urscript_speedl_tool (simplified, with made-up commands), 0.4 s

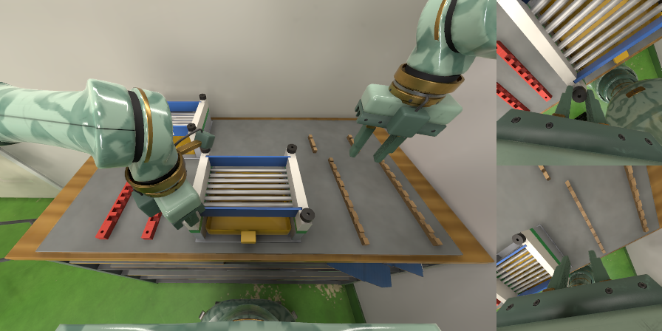R 239 239 234, 0 100 0, 95 0 -31, 36. L -118 311 137, 0 100 0, 66 0 -75, 25. Base. Head 0 50. Camera 457, 0 77 64, 100 0 0

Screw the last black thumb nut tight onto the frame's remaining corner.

right: speedl(in_tool([0.000, 0.000, 0.000, 0.00, 0.00, 0.00]), a=5)
right: rq_move(172)
left: speedl(in_tool([0.000, -0.001, 0.000, 0.01, 0.02, 2.04]), a=5)
left: rq_move(212)
set_base([0.000, 0.000, 0.000])
set_head([0.00, 0.00])
